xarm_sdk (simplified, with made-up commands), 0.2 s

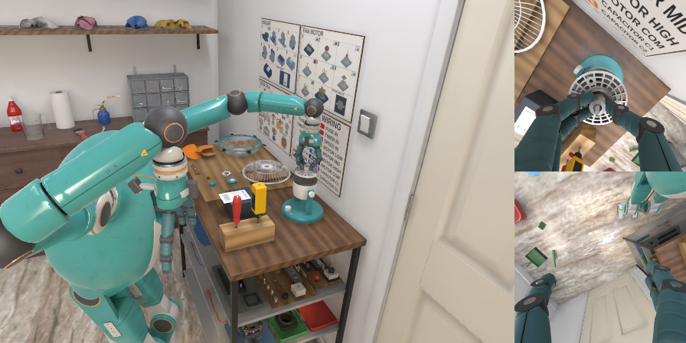R 298 -380 380, 2 0 -100, 0 100 0, 126, tips 0 -75 146, 12 74 147, -12 74 147. L 601 347 220, 0 2 -100, 89 -46 -1, 14, tips 0 14 145, 12 -16 146, -12 -17 146. Base. Camera 486 -944 821, -6 89 -44, 100 8 3
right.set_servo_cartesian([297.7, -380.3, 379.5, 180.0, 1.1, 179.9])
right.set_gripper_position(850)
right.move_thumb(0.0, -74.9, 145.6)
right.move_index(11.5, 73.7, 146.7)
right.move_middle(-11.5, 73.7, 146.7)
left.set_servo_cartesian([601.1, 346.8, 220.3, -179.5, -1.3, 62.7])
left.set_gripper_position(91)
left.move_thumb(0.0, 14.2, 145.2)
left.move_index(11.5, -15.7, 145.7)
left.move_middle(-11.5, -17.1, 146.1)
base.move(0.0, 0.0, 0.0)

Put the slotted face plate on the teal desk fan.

right.set_servo_cartesian([297.7, -380.3, 379.6, 180.0, 1.1, 179.9])
right.move_index(11.5, 73.6, 146.8)
right.move_middle(-11.5, 73.6, 146.8)
left.set_servo_cartesian([601.0, 346.9, 218.0, -179.5, -1.3, 62.6])
left.set_gripper_position(1)
left.move_thumb(0.0, 3.9, 140.9)
left.move_index(11.5, -8.4, 143.2)
left.move_middle(-11.5, -8.1, 143.1)
base.move(-0.1, 0.2, 0.0)
